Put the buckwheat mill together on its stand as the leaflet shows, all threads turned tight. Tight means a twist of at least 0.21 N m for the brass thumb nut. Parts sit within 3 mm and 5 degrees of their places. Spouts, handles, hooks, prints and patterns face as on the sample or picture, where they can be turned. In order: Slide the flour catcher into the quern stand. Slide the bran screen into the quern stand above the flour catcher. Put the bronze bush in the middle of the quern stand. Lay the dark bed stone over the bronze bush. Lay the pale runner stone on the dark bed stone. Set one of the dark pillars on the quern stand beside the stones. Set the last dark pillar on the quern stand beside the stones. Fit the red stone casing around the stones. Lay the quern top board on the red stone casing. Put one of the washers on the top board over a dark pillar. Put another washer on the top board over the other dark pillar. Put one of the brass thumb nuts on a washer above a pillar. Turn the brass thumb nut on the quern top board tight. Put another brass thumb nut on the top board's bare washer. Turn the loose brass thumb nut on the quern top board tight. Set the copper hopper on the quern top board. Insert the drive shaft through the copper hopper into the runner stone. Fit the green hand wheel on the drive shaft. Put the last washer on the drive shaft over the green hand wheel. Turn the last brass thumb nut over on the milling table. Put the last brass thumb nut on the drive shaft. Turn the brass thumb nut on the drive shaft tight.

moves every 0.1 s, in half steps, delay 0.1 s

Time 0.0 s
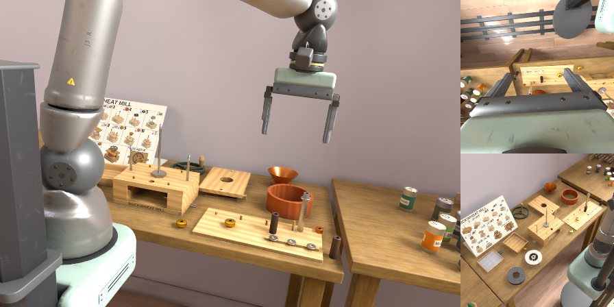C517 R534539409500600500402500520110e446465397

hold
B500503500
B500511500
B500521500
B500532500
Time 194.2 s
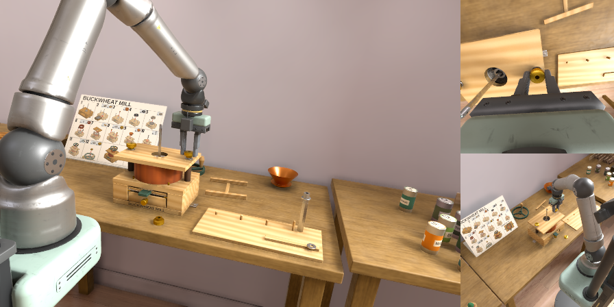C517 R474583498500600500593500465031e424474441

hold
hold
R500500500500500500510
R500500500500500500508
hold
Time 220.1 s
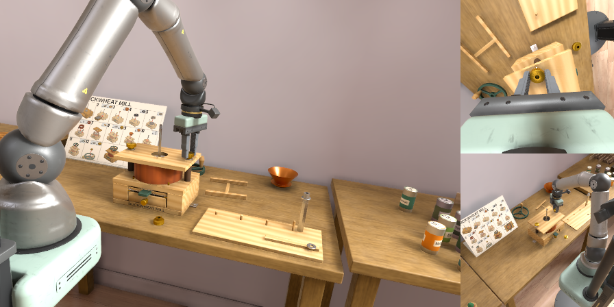C517 R474584498500600500446500416030e446476427

R500502500500592500500
R500500500500600500500
R500500500500600500500
R500500500500602500500
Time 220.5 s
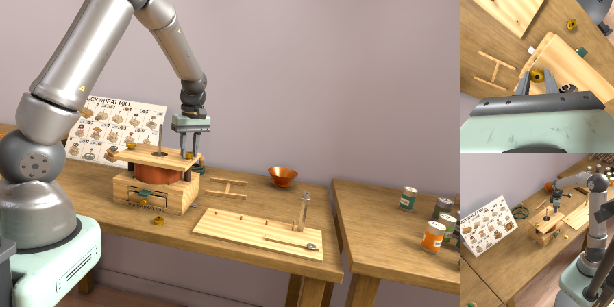C517 R474584498500600500405500468030e441475430

R500500500500604500500
R500500500500604500500
R500500500500602500500
R500500500500602500500
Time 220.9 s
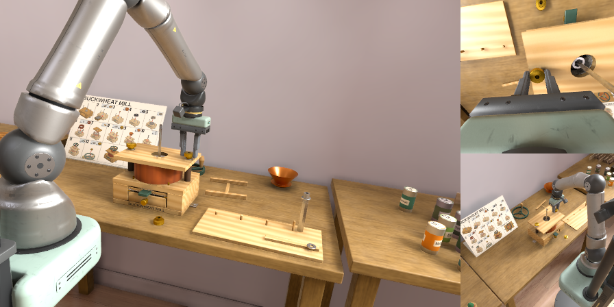C517 R474584498500600500410500544030e437474433

R500500500500602500500
R500500500500602500500
R500500500500602500500e491500506
R500500500500602500500
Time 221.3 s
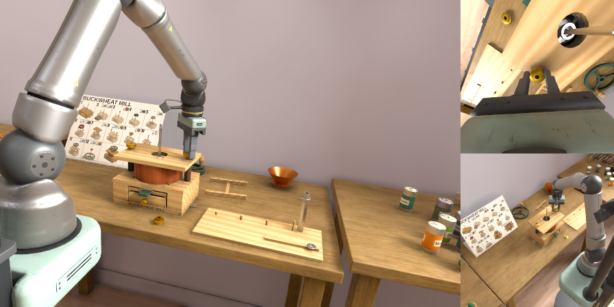C517 R474584498500600500466500594030e434474435

R499500502500602500500
R499500502500602500500
R500500500500602500500
R500500500500602500500
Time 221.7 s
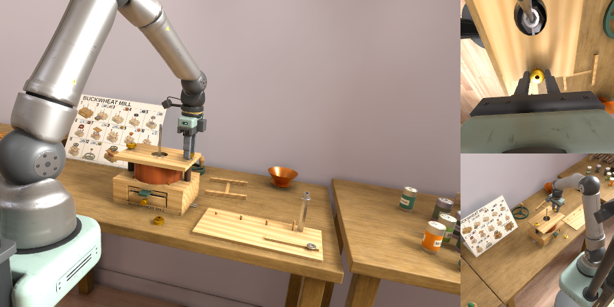C517 R474584498500600500542500591029e431474437

R500500500500580500500
R500500500500538500500
hold
hold
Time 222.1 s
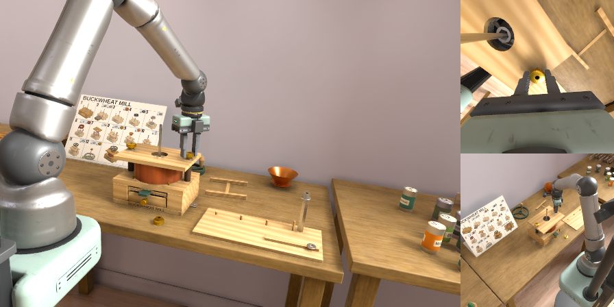C517 R474584498500600500577500563031e429474438

R500500500500530500500
R500500500500556500500
R500502500500540500500
R500502500500514500500
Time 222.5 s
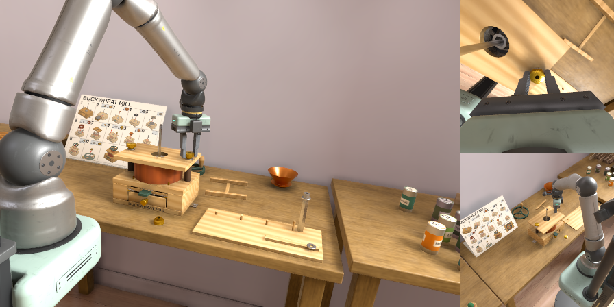C517 R474584498500600500591500542030e428474439

R500500500500502500490
hold
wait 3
R500500500500528500500
R500500500500554500500
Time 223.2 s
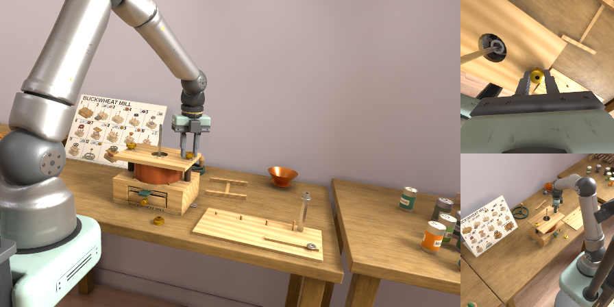C517 R474584498500600500593500537029e427474439

R500500500500542500500
R500500500500518500490
hold
hold
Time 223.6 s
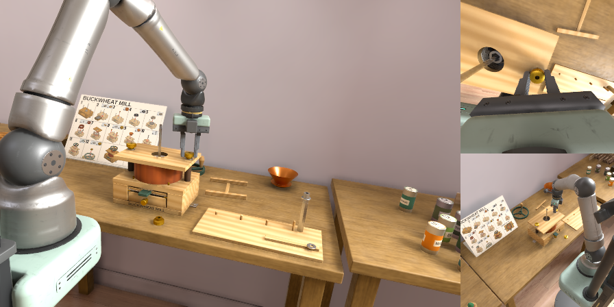C517 R474584498500600500599500515030e426474440

hold
hold
R500500500500502500510
R500500500500502500509
hold
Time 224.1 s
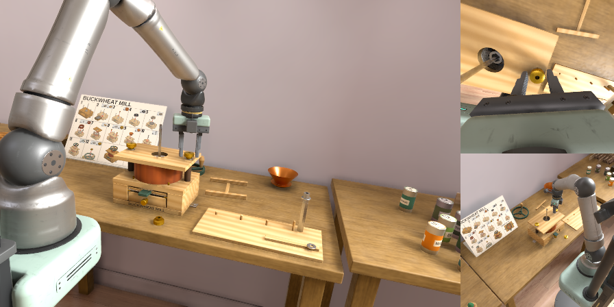C517 R474584498500600500599500515039e426474440

hold
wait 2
R500482500
R502462501499496497500
R511442505501486491500
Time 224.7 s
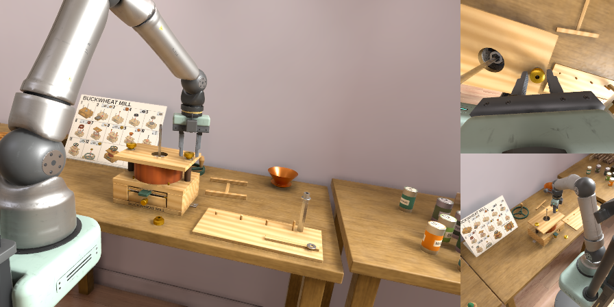C517 R474581498500600500599500515039e425473438

R526438512503476483500
R557468526507470478500
R585510542507468478500
R596536551508470479500
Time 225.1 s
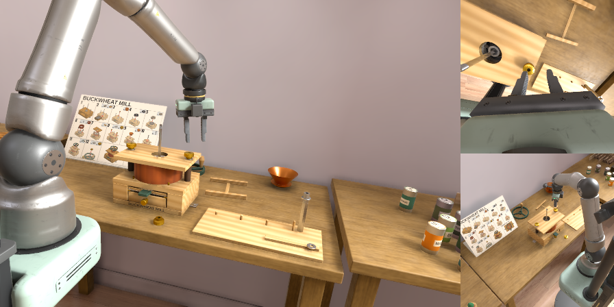C517 R483572502513599505593486533039e426474438

R592540549510472480476e548532540
R589542547510474480500
R591544548511474483500
R589544549512472484500
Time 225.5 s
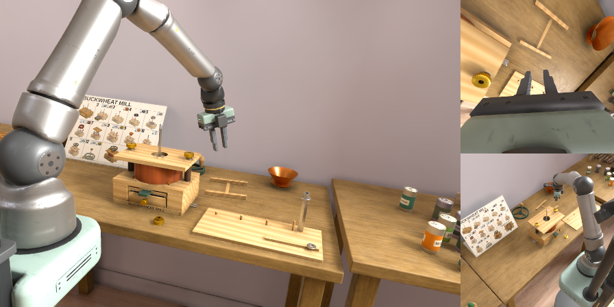C517 R503581513525596515581471550015e437481447

R591544548513472482500
R589544549515472484500
R588542551514472485500
R589542549516474486500
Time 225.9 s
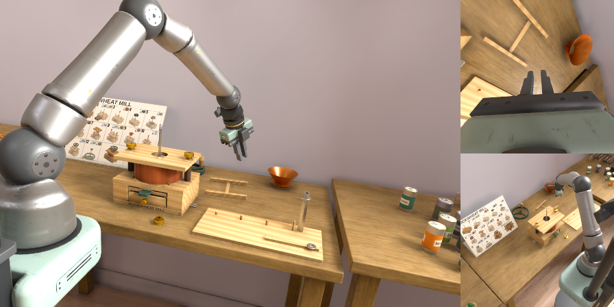C517 R523591524531590530565457563015e453492451

R587542550517474487500
R584540546517474487500
R580538546516474489500
R567532540515478491500
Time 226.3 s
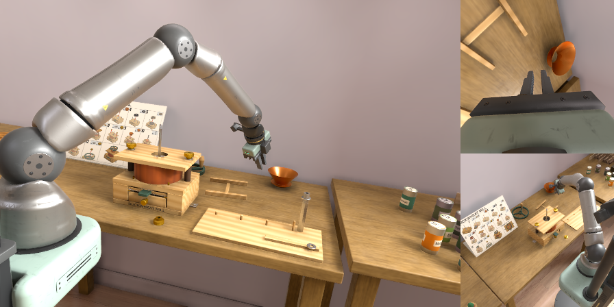C517 R542600534532583546546444569015e472508449

R556526531513482494500
R540518523509488496500
R526514514507492497500
R511506509
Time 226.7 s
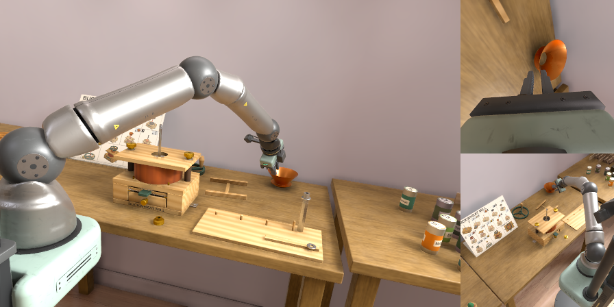C517 R553605540529578556536437569015e482521447

hold
hold
hold
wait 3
R504508505
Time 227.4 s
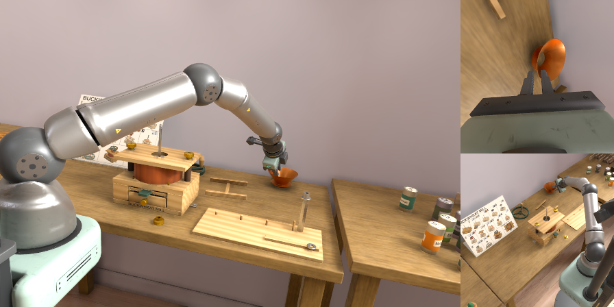C517 R554605541529577557535436569015e482522447

R507516511501500498500
R508526517
R509526520
R509526520
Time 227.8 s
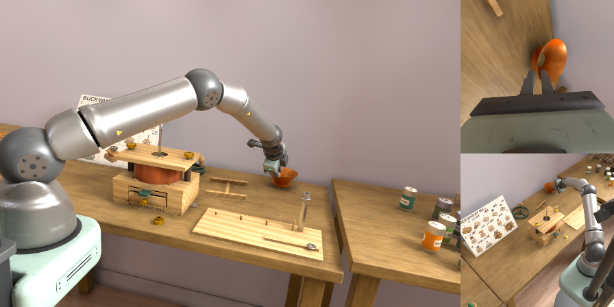C517 R556609544529576557534436568015e483528450

R507520516
R507516511
R505512508
R504506505
